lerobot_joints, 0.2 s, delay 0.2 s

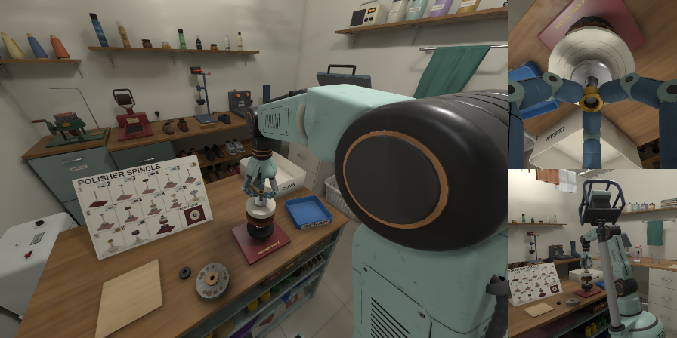R joints 12 2 94 3 74 -32, 414 -84 231, -1 0 -100, 94 33 0, 17, tips 0 -18 132, 14 8 132, -15 8 131. Torso joints 162. Base. Camera 57 163 613, 72 -44 -54, -52 -85 0
{"j1.pos": 12.3, "j2.pos": 1.7, "j3.pos": 94.0, "j4.pos": 2.6, "j5.pos": 73.7, "j6.pos": -32.1, "grip.pos": 12, "thumb_x.pos": 0.0, "thumb_y.pos": -17.5, "thumb_z.pos": 131.6, "index_x.pos": 13.9, "index_y.pos": 7.5, "index_z.pos": 132.1, "middle_x.pos": -14.9, "middle_y.pos": 7.8, "middle_z.pos": 131.2, "t1.pos": 162.4, "forward.pos": 0.0, "left.pos": 0.0, "turn_left.pos": 0.0}

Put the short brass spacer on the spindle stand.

{"j1.pos": 12.2, "j2.pos": 2.3, "j3.pos": 96.5, "j4.pos": 2.6, "j5.pos": 70.6, "j6.pos": -32.1, "grip.pos": 2, "thumb_x.pos": 0.0, "thumb_y.pos": -14.3, "thumb_z.pos": 129.6, "index_x.pos": 8.9, "index_y.pos": 4.4, "index_z.pos": 129.0, "middle_x.pos": -10.4, "middle_y.pos": 5.6, "middle_z.pos": 128.4, "t1.pos": 162.4, "forward.pos": -0.1, "left.pos": 0.0, "turn_left.pos": 0.0}
